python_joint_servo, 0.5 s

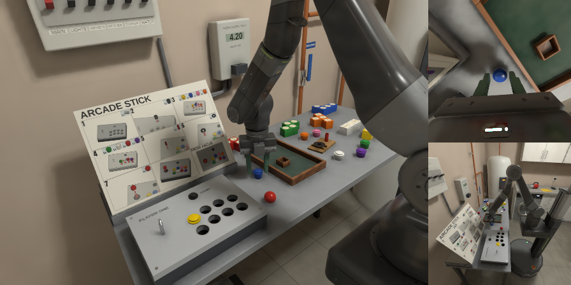R joints -9 47 99 0 34 42, 509 6 833, 0 0 -100, -54 -84 0, 43. Torso joints 468. Base. Camera -24 470 1305, 77 -45 -46, -54 -84 -9
arm.servo_j([-0.159, 0.818, 1.720, 0.002, 0.601, 0.730])
arm.gripper.move(0.043)
torso.move(0.468)
base.move(0.000, 0.000, 0.000)

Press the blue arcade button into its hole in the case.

arm.servo_j([-0.159, 0.779, 1.717, 0.001, 0.645, 0.731])
arm.gripper.move(0.022)
